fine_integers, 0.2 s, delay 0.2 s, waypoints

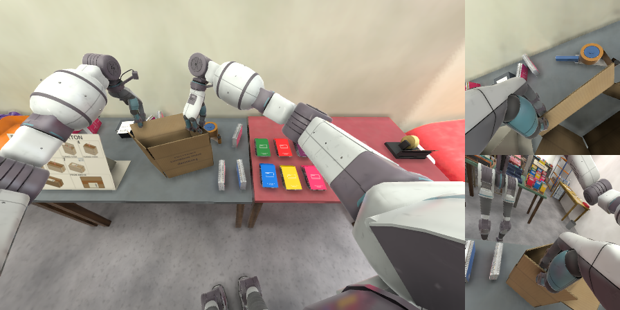R 695 -8 271, 6 -5 -100, -70 72 -8, 0, tips 23 48 153, 30 68 155, 6 65 153. L 794 261 272, -54 -1 -84, -84 0 54, 0, tips 23 -49 152, 29 -68 153, 6 -68 153. Base. Head -14 52. Camera 121 -19 768, 60 -15 -78, -25 -97 0
69456,-814,27072,-11674,28742,-1027,0,2271,4811,15268,3023,6773,15451,579,6465,15331,79376,26149,27220,18980,-18843,-5514,0,2253,-4909,15167,2943,-6756,15340,574,-6813,15320,0,0,0,-2513,9017

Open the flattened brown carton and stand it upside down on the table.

69457,-825,27121,-10751,29160,-1223,0,2252,6811,14468,2937,5335,14864,584,6031,15040,79655,25875,27244,18912,-18918,-5655,47,2415,-6755,14441,2889,-5432,14820,586,-6636,15235,25,24,0,-2532,9021
